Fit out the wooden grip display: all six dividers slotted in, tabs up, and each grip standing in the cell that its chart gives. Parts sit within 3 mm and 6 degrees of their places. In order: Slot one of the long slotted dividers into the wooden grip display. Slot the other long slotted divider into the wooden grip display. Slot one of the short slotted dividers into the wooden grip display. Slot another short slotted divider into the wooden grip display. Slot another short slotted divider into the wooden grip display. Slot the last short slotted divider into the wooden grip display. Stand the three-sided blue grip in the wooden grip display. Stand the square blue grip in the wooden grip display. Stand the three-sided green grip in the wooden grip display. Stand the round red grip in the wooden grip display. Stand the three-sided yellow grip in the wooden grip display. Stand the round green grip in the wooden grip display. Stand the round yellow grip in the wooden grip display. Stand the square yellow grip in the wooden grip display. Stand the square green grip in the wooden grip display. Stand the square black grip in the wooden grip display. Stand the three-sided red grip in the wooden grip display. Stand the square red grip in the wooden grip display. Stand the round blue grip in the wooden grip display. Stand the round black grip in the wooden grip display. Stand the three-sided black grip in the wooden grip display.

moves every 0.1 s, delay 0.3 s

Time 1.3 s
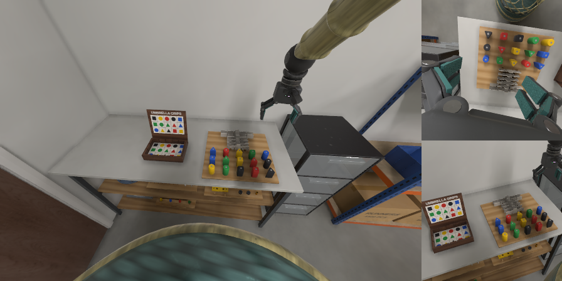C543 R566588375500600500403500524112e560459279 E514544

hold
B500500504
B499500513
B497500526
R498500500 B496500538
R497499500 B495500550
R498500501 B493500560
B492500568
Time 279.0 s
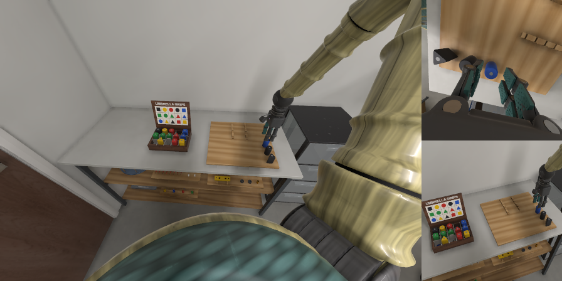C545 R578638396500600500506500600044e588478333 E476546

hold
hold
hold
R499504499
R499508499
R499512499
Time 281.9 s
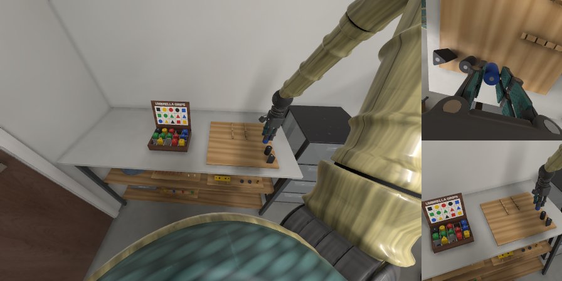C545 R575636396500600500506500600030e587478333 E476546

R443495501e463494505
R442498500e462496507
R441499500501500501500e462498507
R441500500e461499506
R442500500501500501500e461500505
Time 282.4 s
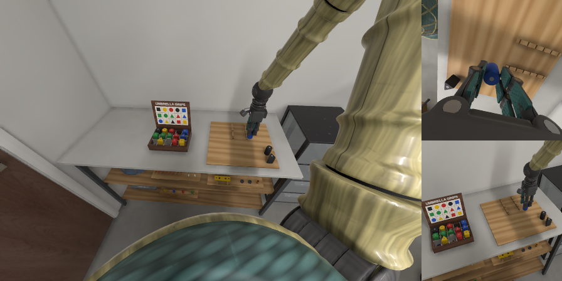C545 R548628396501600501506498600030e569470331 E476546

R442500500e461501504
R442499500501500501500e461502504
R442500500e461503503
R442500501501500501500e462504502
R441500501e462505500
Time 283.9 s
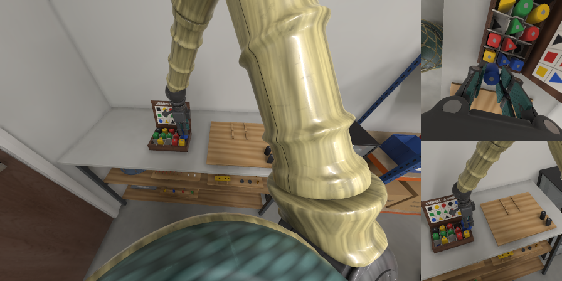C545 R456629395501600505507494600030e503477332 E476546

R444500500
R448501500
R454501500
R464502500
R474503500
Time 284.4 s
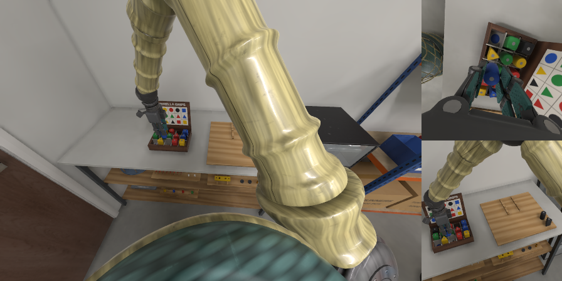C545 R425629396501600507507493599030e484485330 E476546

R485505500
R493504500
R498504500
R499503500
R500502500
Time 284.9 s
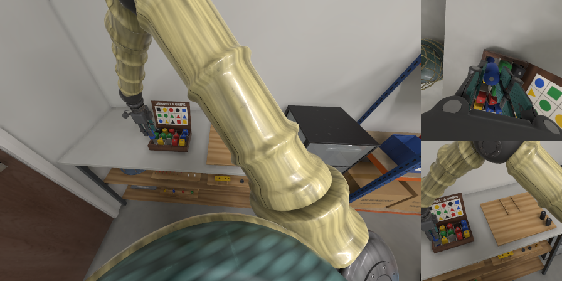C545 R410631395501600508507492599030e473492328 E476546

hold
hold
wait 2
R500503500501500500500
R500508500
R500515499e498508506
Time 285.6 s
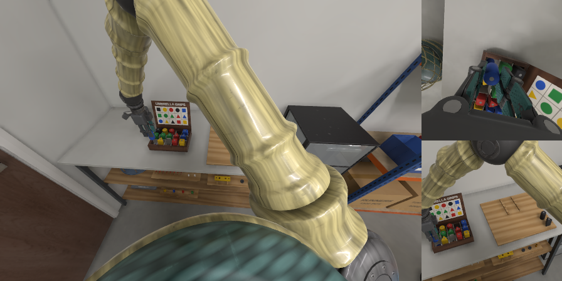C545 R410632396501600508507492599030e472493329 E476546

R500520500
R501522500
R500521500
R500517499
R500513500
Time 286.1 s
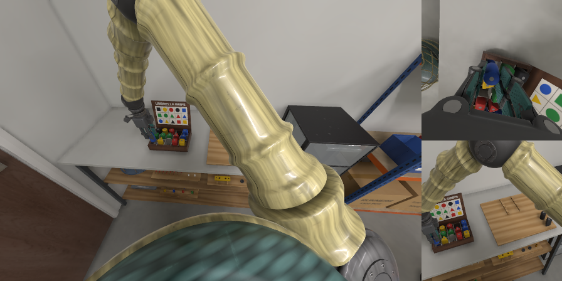C545 R410637395501600508507492599030e471496331 E476546

R500509500
R500506500
R500503499
R500501499
hold
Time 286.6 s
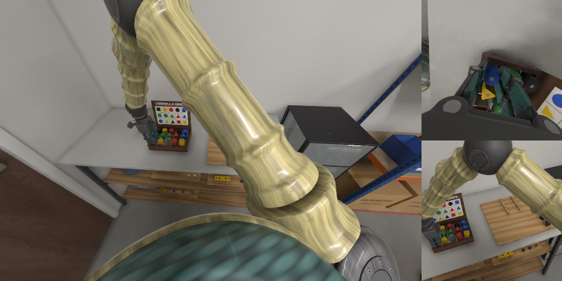C545 R410646396501600508507492599030e468501333 E476546

hold
R500500500500500500510
R500500500500500500503
hold
hold
hold
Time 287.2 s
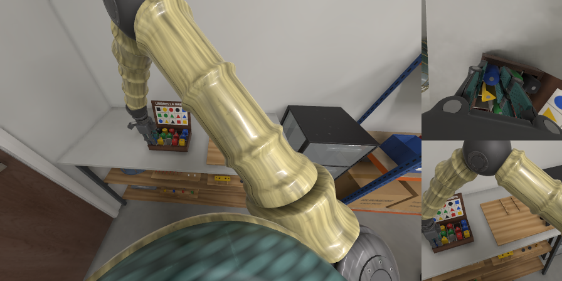C545 R410647395501600508507492599030e468501333 E476546

hold
R500497499
R500494499
R501488499
R505483498500500500511
R517481497
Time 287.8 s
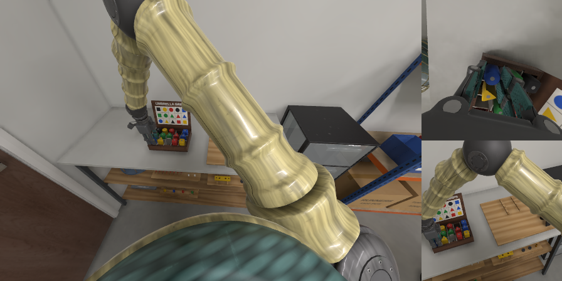C545 R410647395501600508507492599033e468501333 E476546

R531483495499500500500e524477499
R543487495e531476503
R551492496
R554496496499500500500
R555498495
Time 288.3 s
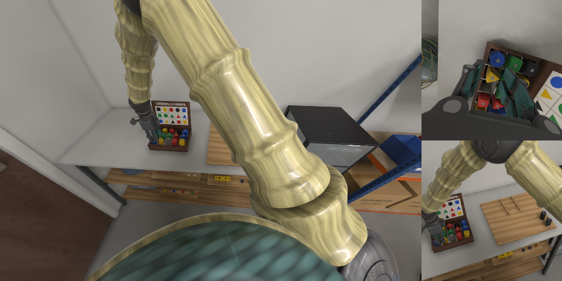C545 R420638394500600508507492599044e474493331 E476546

R556500494499500499500e533484506
R557500495498500499500e535486507
R556500496e534487506
R556500495e534488504
R556500495
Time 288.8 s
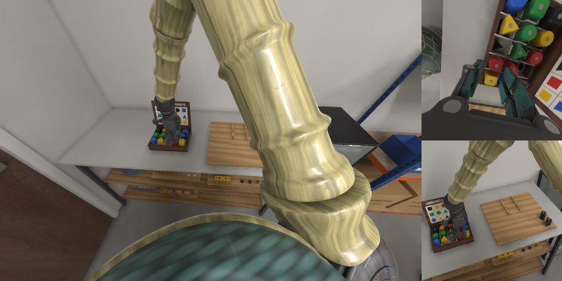C545 R449637391500600507507493600044e491483333 E476546

R556500495499500500500
R556500495
R556500495499500499500
R556500495499500499500e537493503
R556500495499500499500e540494503
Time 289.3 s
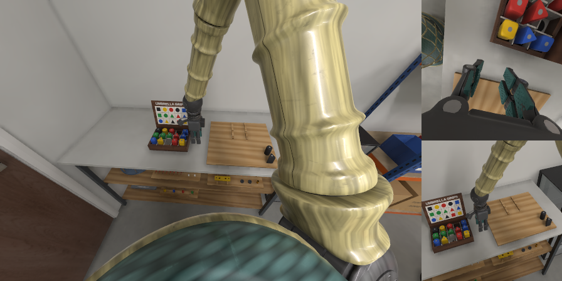C545 R479637389499600505507495600044e511476335 E476546

R556500495
R556500495499500499500
R555499495499500499500
R556499495499500499500
R557500495e542498497
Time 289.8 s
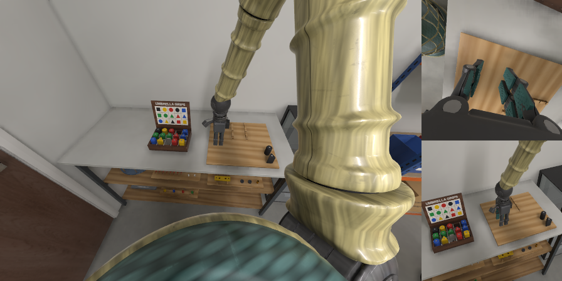C545 R509637386500600504507496600044e532472336 E476546

R556500496499501499500e544499496
R556500496e541500494
R556500495499500499500e539500492
R556499495
R555499495499500499500
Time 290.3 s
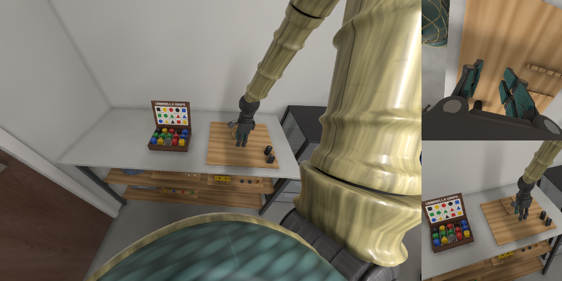C545 R539637384500600502507498600044e555470335 E476546

R551500496
R545500497499500499500
R535501497e524504493
R526503498
R516504499
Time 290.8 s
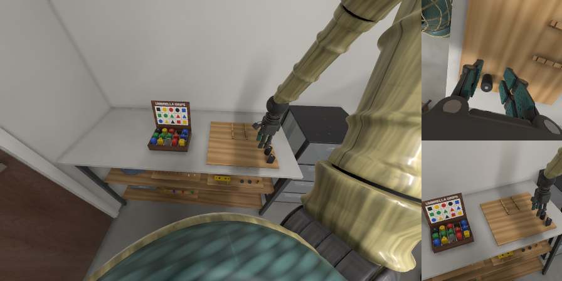C545 R568637381499600501507499600044e577471329 E476546

R507504500
R502503500
R500502500
R500501500
hold
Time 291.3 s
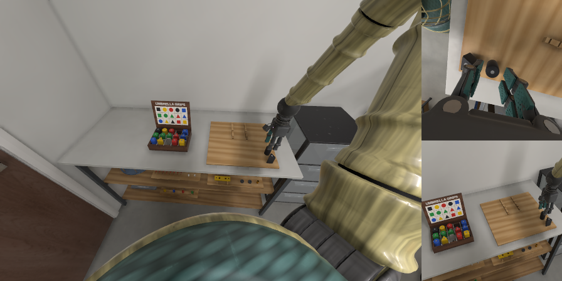C545 R578639380500600500507500600044e586473328 E476546

hold
R499500500
hold
hold
R500503501
R499507501
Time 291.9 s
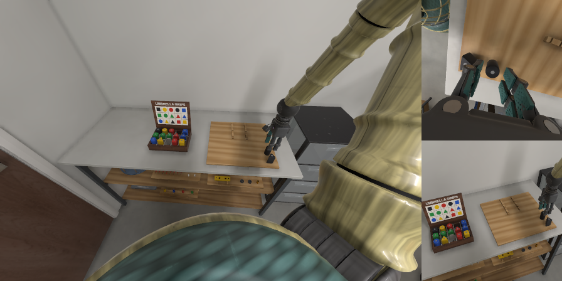C545 R578640380500600500507500600044e585474329 E476546

R499512501
R499513500
R500511499
R500508499
hold
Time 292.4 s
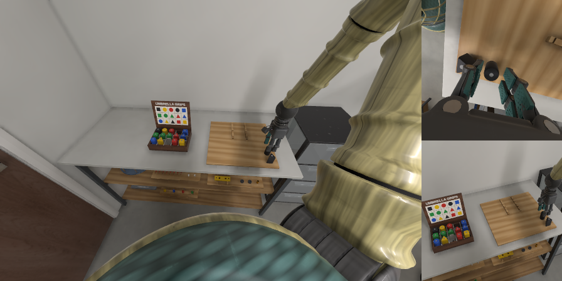C545 R578643381500600500507500600044e585476332 E476546

R499501500
hold
R499500500500500500460
R500499499500500500460
R500499499500500500460
R500500500500500500469
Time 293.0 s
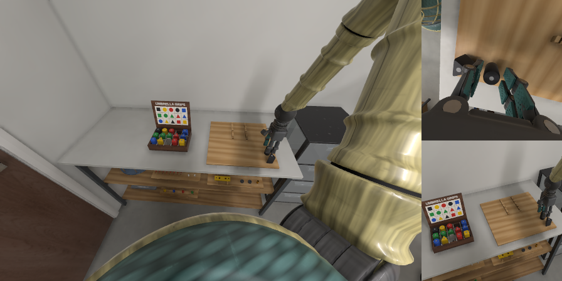C545 R578646381500600500507500600044e584478335 E476546

R499500500
hold
hold
hold
R500497500
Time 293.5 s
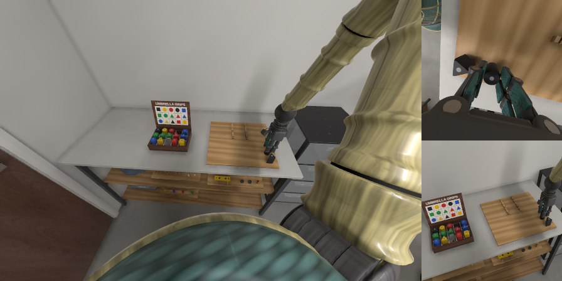C545 R577646381500600500507500600030e584478335 E476546

R500494500
R499487499e505493488
R497479499
R490470502
R480466505499500500500
R466470510
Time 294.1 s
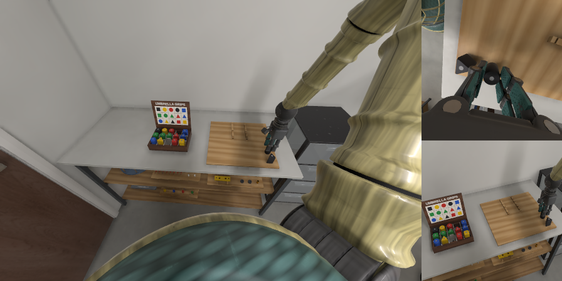C545 R577643381500600500507500600030e585476332 E476546

R456479513499500500500e477491499
R449488514e474497508
R447494515499500501500
R446498514499500501500
R445499515499500501500
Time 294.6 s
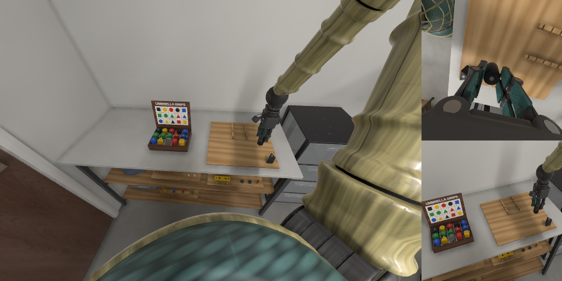C545 R562629385501600499507501600030e577469325 E476546

R445500515e469506516
R446500515499500501500e471507515
R446500515e470508514
R445500515e469509514
R445501515500500501500
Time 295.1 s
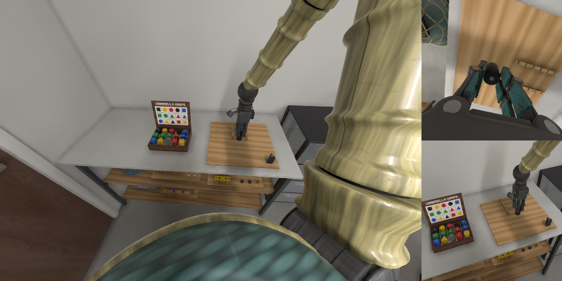C545 R533628393501600497507503600030e559470333 E476546

R446500515499500501500
R447500515
R446500515e470512511
R446500514500500501500
R446500514499500501500
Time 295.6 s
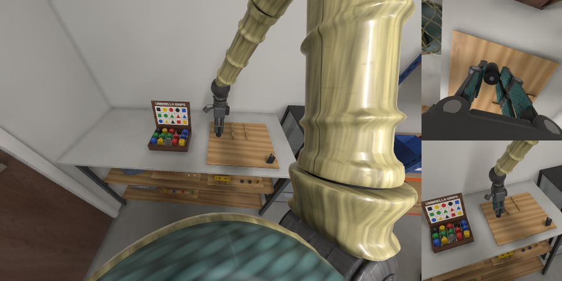C545 R504628401500600495507505600030e541474340 E476546

R446500515
R447500515e469516510
R447500515500500500500e471517510
R448500514499500501500e471519509
R452501513e472519507
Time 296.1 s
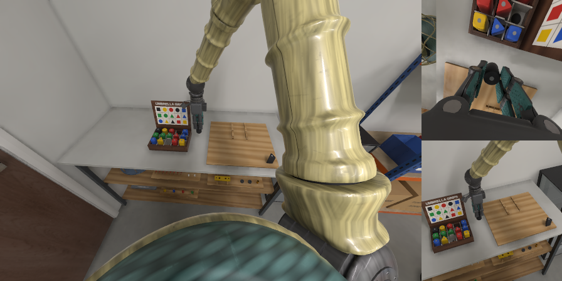C545 R475628409500600493507507600030e523481345 E476546

R457501512e475517507
R466502509
R477503506
R487505503
R493504502
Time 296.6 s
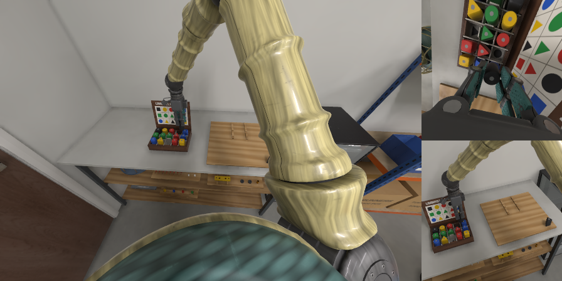C545 R449629416500600492507508599030e507491350 E476546

R498504501500500500500
R500503500
hold
hold
hold
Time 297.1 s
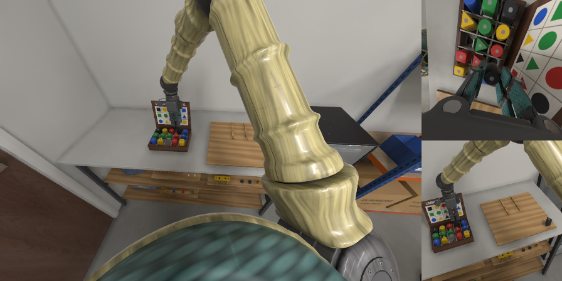C545 R444631417500600492507508599030e502495351 E476546

R499503500
R499508500
R499515500
R500521500
R500523500
R500522500e499514510
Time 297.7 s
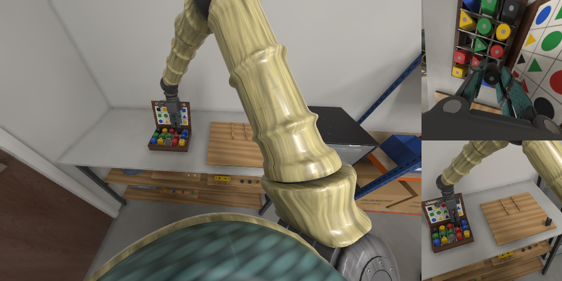C545 R444634417500600492507508599030e501496352 E476546

R500517500e500511508
R500512500e499508505
R500509500e498506503
R500507499e498504502
Re499502501
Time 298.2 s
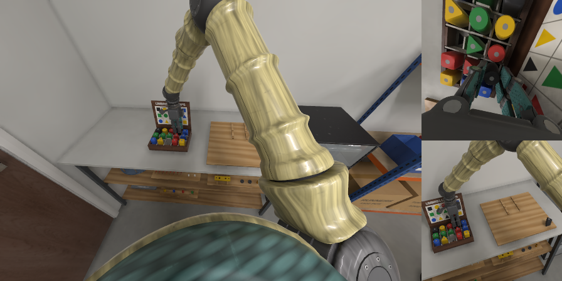C545 R444645417500600492507508599030e499503356 E476546

hold
hold
hold
R500502500499500500510
R500502500499500500503
hold
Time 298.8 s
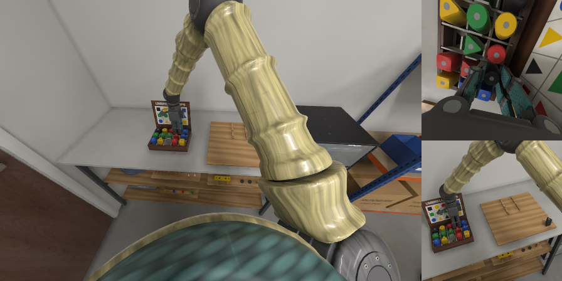C545 R444647417499600492507508599030e499504357 E476546

hold
hold
hold
hold
hold
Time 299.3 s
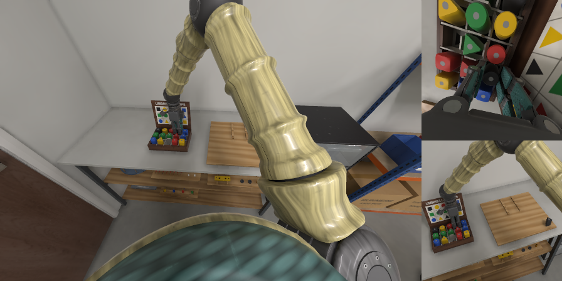C545 R444647417500600491507509599033e499505357 E476546

hold
R500497500
R500494500
R501488500
R504483499501500500511
R516480495
R528482490500499500500
